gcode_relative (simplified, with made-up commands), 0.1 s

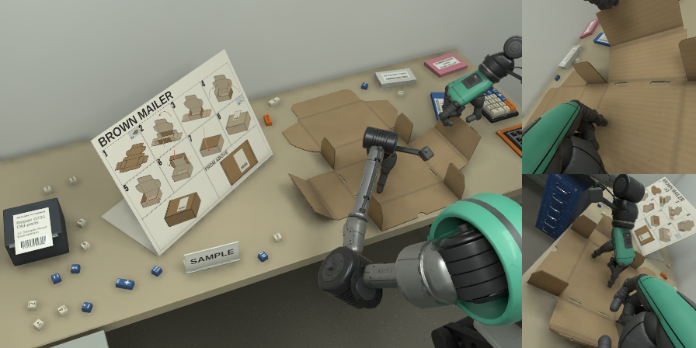R 516 -178 119, -1 0 -100, 19 98 0, 20, tips 17 21 106, 17 69 108, 6 43 74, -10 40 66, -21 39 60. L 535 6 14, 0 -1 -100, -71 71 -1, 64, tips 14 8 124, 14 -98 126, 6 -44 72, -10 -40 64, -21 -39 58. Base. Camera -315 752 1089, 64 -31 -70, -43 -90 0

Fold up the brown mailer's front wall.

T1 G91 G1 X-18.9 Y5.5 Z-1.2 A-0.1 B-0.1 C1.4 S19.2
T1 M100 (thumb) 0.0 1.6 0.5
T2 G91 G1 X0.0 Y0.0 Z0.0 A0.0 B0.0 C0.0 S23.0
T2 M100 (thumb) 0.4 -7.6 -0.5
T2 M100 (index) 0.4 7.9 -0.7
T2 M100 (middle) 0.0 -0.1 -1.6
T2 M100 (ring) 0.0 0.1 -1.9
T2 M100 (little) 0.8 -0.1 -1.3
